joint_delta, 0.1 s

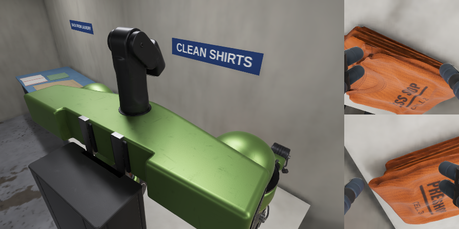R joints 3 32 73 7 -64 -161, 736 -202 177, 6 32 -95, -96 27 3, 85, tips 0 -52 146, 12 49 147, -12 50 147. L joints 9 10 108 6 -76 -160, 586 247 179, 9 -31 -95, 93 37 -4, 86, tips 0 52 146, 12 -50 147, -12 -50 147. Torso joints 691. Base. Camera -230 -293 1017, 70 51 -50, 59 -81 -1

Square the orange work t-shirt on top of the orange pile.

R488437595482503487481t500510500i500488500m500488500 L484468534483533480478t500488500i500512500m500512500 B500500500
